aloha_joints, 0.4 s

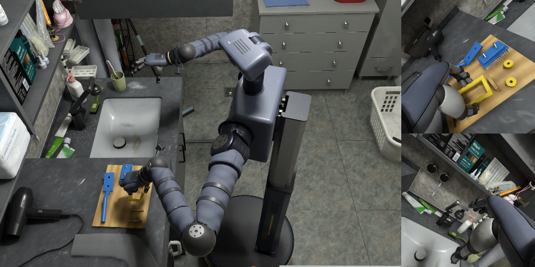R joints 62 54 -55 131 31 -69 57, 549 -150 1204, 48 13 -87, 84 22 50, 96, tips 15 -12 123, 21 106 124, 4 106 125, -13 107 122, -28 104 102. L joints 50 94 -58 142 52 -65 66, 394 332 1087, 0 -1 -100, -99 -12 0, 43, tips 15 -19 124, 24 -77 125, 7 -77 125, -10 -41 57, -22 -41 52. Torso joints 807. Base. Camera -105 980 2323, 22 -60 -77, -95 -30 -3
[0.875, 1.641, -1.008, 2.480, 0.913, -1.127, 1.148, 0.45, 0.015, -0.019, 0.124, 0.024, -0.077, 0.125, 0.007, -0.077, 0.125, -0.010, -0.041, 0.057, -0.022, -0.041, 0.052, 1.081, 0.949, -0.954, 2.287, 0.538, -1.204, 0.993, 1.00, 0.015, -0.012, 0.123, 0.021, 0.106, 0.124, 0.004, 0.106, 0.125, -0.013, 0.107, 0.122, -0.028, 0.104, 0.102, 0.807, 0.000, 0.000, 0.000]

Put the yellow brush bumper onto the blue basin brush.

[0.974, 1.290, -0.910, 2.311, 0.937, -1.457, 1.128, 0.29, 0.015, -0.033, 0.121, 0.023, -0.069, 0.124, 0.006, -0.069, 0.123, -0.011, -0.042, 0.057, -0.021, -0.041, 0.052, 1.081, 0.951, -0.954, 2.286, 0.539, -1.201, 0.993, 1.00, 0.015, -0.012, 0.123, 0.021, 0.106, 0.124, 0.004, 0.106, 0.125, -0.013, 0.107, 0.122, -0.028, 0.104, 0.102, 0.807, 0.000, 0.000, 0.000]
